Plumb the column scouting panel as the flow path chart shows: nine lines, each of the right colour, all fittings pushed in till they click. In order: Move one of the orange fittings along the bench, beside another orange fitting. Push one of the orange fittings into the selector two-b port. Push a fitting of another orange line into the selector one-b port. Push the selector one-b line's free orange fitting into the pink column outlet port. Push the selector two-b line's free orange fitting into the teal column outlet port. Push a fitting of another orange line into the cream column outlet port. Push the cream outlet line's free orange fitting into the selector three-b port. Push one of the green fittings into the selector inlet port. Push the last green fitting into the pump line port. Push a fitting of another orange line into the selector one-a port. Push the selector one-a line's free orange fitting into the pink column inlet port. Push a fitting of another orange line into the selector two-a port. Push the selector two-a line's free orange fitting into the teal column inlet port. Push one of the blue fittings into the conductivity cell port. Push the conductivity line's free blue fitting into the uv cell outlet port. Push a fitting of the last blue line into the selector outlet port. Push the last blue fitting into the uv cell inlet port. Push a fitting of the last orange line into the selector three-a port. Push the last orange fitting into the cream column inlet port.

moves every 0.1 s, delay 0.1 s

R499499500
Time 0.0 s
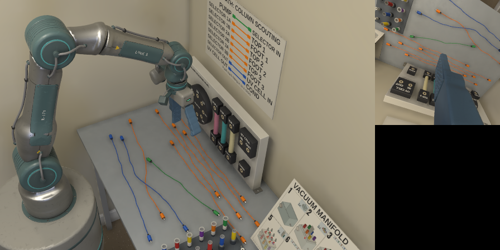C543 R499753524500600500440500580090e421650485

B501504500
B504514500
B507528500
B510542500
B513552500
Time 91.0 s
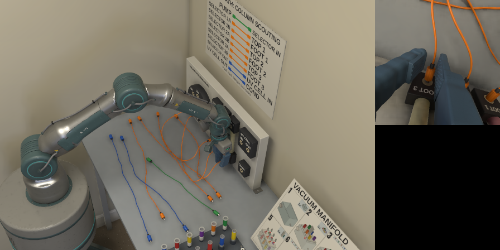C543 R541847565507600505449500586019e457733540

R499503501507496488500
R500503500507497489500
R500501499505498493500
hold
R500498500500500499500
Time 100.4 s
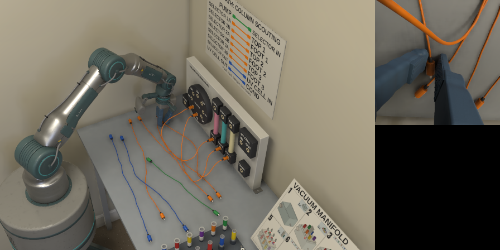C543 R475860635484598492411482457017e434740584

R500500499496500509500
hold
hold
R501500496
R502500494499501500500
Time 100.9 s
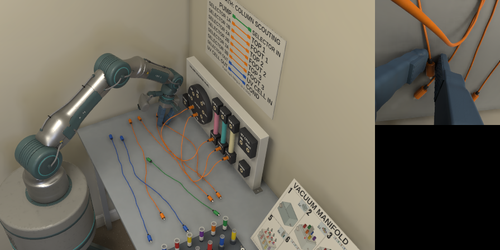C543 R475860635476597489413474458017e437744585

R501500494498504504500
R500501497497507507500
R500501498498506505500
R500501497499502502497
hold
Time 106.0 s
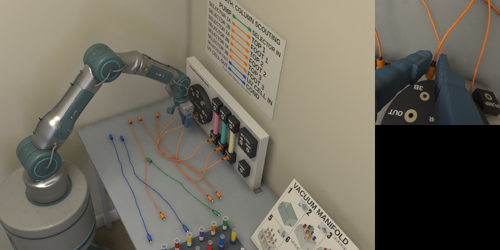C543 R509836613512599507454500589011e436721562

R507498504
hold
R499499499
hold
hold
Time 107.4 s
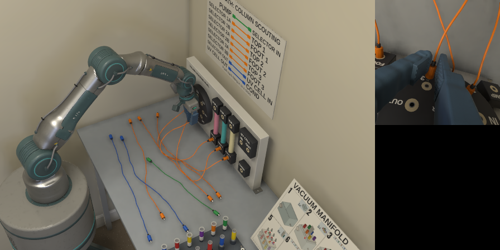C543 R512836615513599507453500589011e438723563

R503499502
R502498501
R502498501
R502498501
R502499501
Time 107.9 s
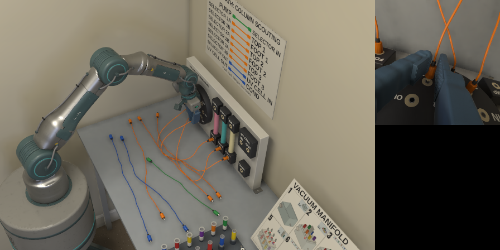C543 R514836616513599507453500589011e439724564

R503499501
R503499501
R502498501
hold
R500499500
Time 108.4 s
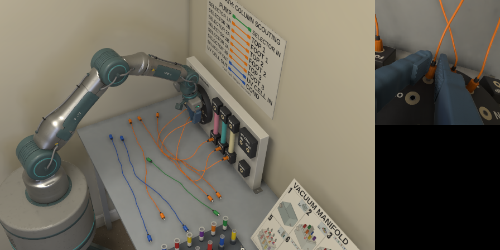C543 R515836617513599507454500589011e439726564

R499499499500500499510
R499499499500500500508
hold
R499499499500500500500
R499499499500500499500
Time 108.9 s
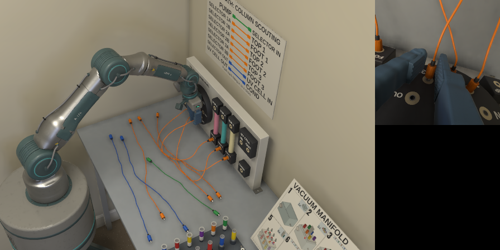C543 R515836617513599507454500589019e439725564

R499501500503498494500
R499504500507497488500
R499504499509496485500
R500504498508496486500
R501502499505498492500
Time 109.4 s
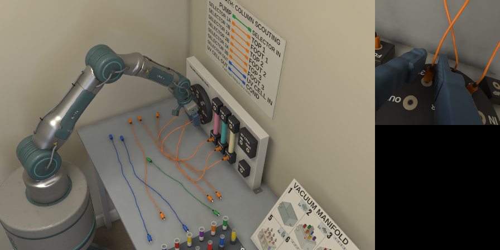C543 R515838617531593518449500586019e435719561

hold
hold
hold
R499498498500498500496
R499498498499497500481
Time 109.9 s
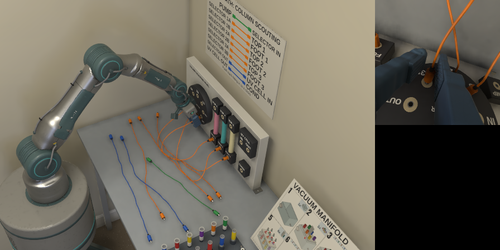C543 R516839617532592520448500586019e435719561

hold
hold
hold
R499498500500500501500
R499497499498501504500
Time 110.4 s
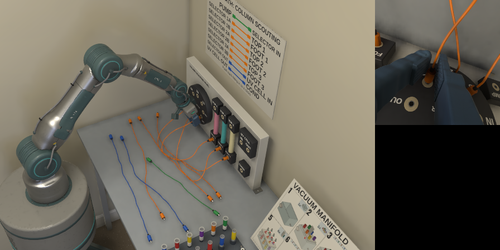C543 R516838616532593520447500585012e435719561

R499496499496502506500
R500496499496503506500
R502496500497502506500
R503497501498501504500
R505497502499501502500
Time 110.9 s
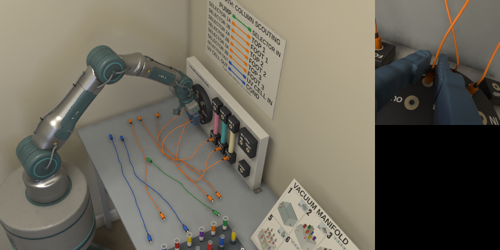C543 R515837616522597513449500586012e437721562

R506498502499501501500
R508498503499500501500
R509498503
R509497504500500501500
R507497502
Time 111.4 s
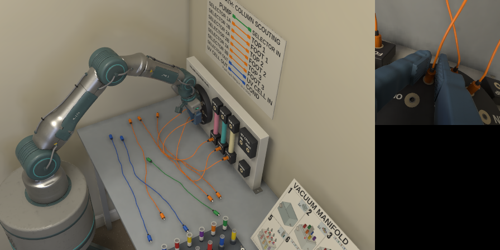C543 R516837617518598511450500586012e439725563

R507497502500500501500
R505497501
R503497499501500498500
R502497499
hold
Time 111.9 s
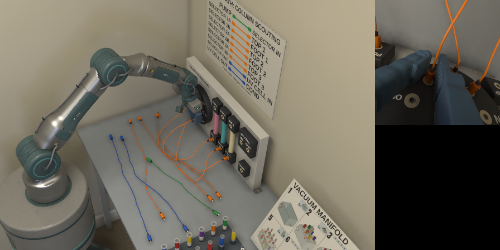C543 R516837617517598511450500587012e439725563

hold
R499498499500500500500
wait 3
R499498499500500500510
R499498499500500500507
hold
hold
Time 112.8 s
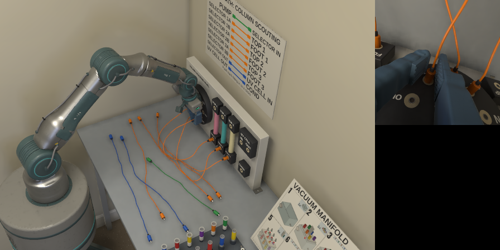C543 R516837617517598510450500586019e439724563

R498497498
R495493496500500499500
R488488492
R479484486
R474482477501503500511
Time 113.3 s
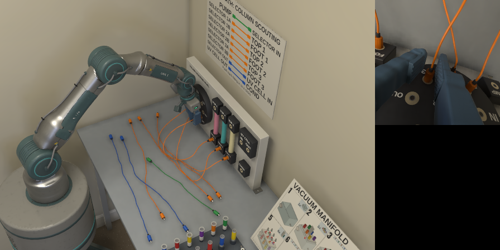C543 R514835616518598510450500586019e436721562

R476484464502507501500
R483488453504512501500
R490494448505516501500
R495498446505518502500
R500501446505518502500
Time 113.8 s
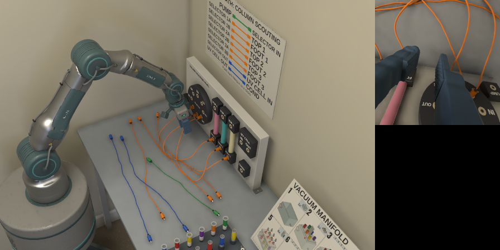C543 R504829596519597513465495593030e427707549

R504502446505518502500
R507505446505518502500
R509507447505517502500
R512508448505517502500
R513509449504518502500
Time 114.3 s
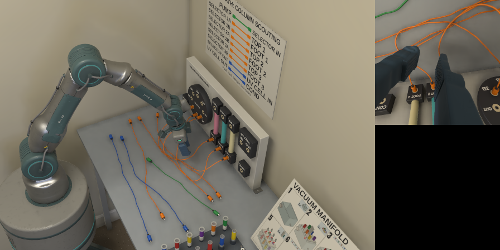C543 R507832564521596517500482598030e429704532

R515510450505518502500
R517511450505518502500
R519511450505518502500
R519512452505518503500
R521512453505518502500
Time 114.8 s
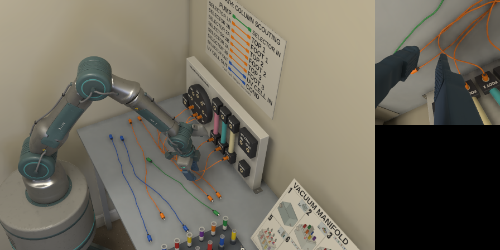C543 R516838537522595520533473590030e438709520

R522513455505517502500
R523514457506517503500
R522515462506517503500
R518516470505516502500
R513516480503512501500
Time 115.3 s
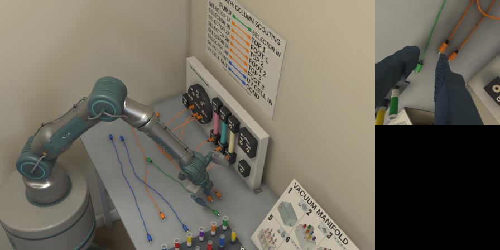C543 R529846515523594524562467571030e448719507

R508514490501506500500
R504509497500502500500
R500503499500501500500
hold
R499499500
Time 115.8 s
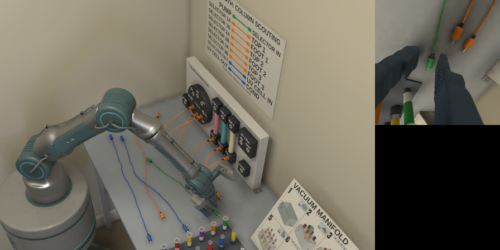C543 R532852511524594524568466565030e451723506

hold
R500501502500500499491
R501505504500502499500
R503510506500504500500
R503512506500504500500
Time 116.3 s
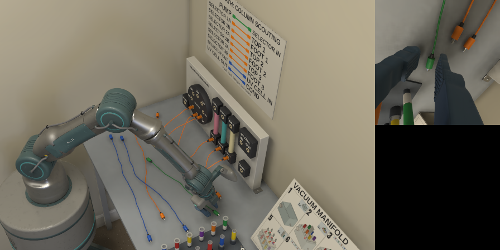C543 R533854512526594524569465563021e453724506

R503511505
R501510503
R500508501500500499493
R499505500
R499503500
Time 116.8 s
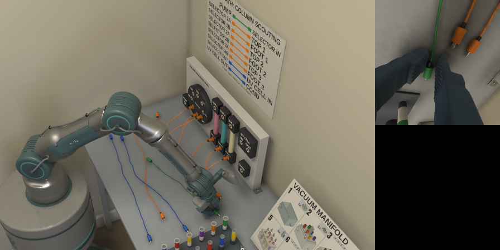C543 R535860513526594523571465561014e456728507

hold
hold
hold
hold
hold
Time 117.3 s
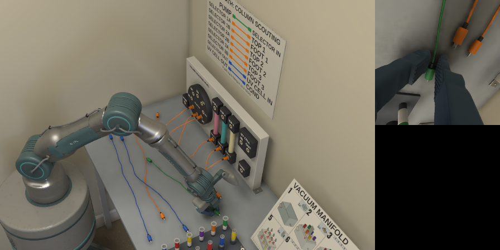C543 R535860513526594523571465561013e456728507

R499501501500500500496
hold
R499501501500500499495
hold
hold
